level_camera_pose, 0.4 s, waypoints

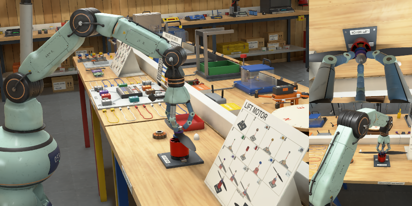R 53 531 1721, 0 100 0, 37 0 93, 34, tips 0 -25 147, 22 13 147, -21 13 147. Base. Camera 662, -2 25 97, 100 6 0
R513633680500600500537500593034t500500500i500500500m500500500 B500500500

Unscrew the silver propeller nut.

R513633680500600500595500530034m500501500
